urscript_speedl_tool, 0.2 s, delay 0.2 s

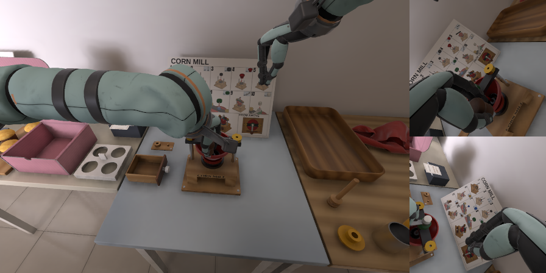R 123 157 338, 0 100 0, -41 0 91, 0, tips 11 35 104, 20 40 105, 5 42 105. L 11 295 277, 0 100 1, -37 1 -93, 16, tips 13 -22 104, 21 -49 105, 6 -53 105. Base. Camera 499, 0 68 73, 100 0 0

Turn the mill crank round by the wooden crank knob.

speedl(in_tool([0.000, 0.000, 0.000, 0.00, 0.00, 0.00]), a=5) # right
rq_move(255) # right
set_thumb([0.000, 0.000, 0.000]) # right
set_index([0.000, 0.000, 0.000]) # right
set_middle([0.000, 0.000, 0.000]) # right
speedl(in_tool([0.003, -0.001, 0.002, 0.00, 0.00, 0.00]), a=5) # left
rq_move(250) # left
set_thumb([0.000, 0.000, 0.000]) # left
set_index([0.000, 0.000, 0.000]) # left
set_middle([0.000, 0.000, 0.000]) # left
set_base([0.000, 0.000, 0.00])
